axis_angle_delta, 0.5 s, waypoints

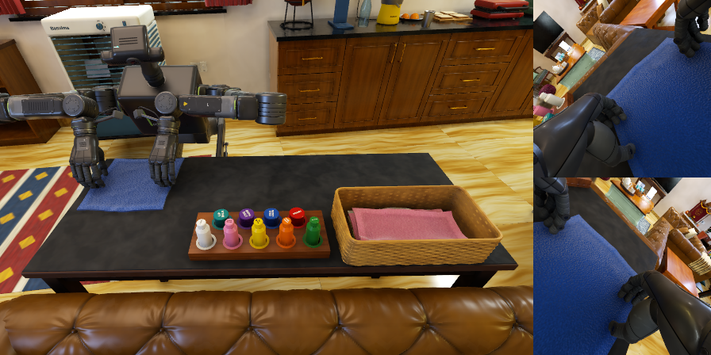R 494 -110 19, 0 0 -100, 99 17 0, 43, tips 15 18 124, 21 76 125, 4 76 126, -13 76 122, -28 78 109. L 495 92 21, 0 0 -100, -98 18 0, 43, tips 15 -18 124, 21 -75 126, 4 -76 126, -13 -77 122, -28 -78 109. Base. Camera 1177 415 572, -77 0 -64, 1 100 -2

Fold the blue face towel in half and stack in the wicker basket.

right position: -0.1 0.0 -0.6; gripper: 4.3; thumb: 0.0 0.0 0.0; index: 0.0 0.0 0.0; middle: 0.0 0.0 0.0; little: 0.0 0.0 0.0
left position: 0.0 0.0 -0.5; gripper: 4.3; thumb: 0.0 0.0 0.0; index: 0.0 0.0 0.0; middle: 0.0 0.0 0.0; ring: 0.0 0.0 0.0; little: 0.0 0.0 0.0
base: 0.0 0.0 0.0
